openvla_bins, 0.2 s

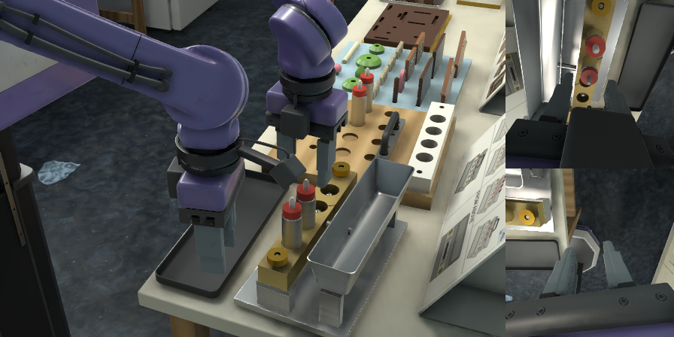R -40 92 798, 3 82 57, -22 56 -80, 37. L 73 3 949, 3 82 57, -88 -24 40, 44. Base. Camera 724, -3 -82 -57

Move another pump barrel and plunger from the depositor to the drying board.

128 128 128 128 128 128 100 129 141 136 128 128 128 121 128 128 128
